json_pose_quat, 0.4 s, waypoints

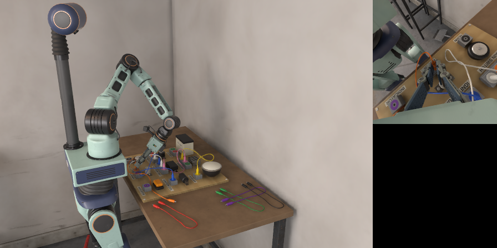R 222 142 75, -54 31 -78, 51 86 -1, 10. Base. Camera -218 -1410 873, 39 85 -35, 91 -42 -1
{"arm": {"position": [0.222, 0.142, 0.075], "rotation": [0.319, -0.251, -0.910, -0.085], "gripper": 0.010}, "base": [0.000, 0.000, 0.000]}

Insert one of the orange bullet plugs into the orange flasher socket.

{"arm": {"position": [0.222, 0.142, 0.061], "rotation": [0.316, -0.255, -0.910, -0.087], "gripper": 0.000}}
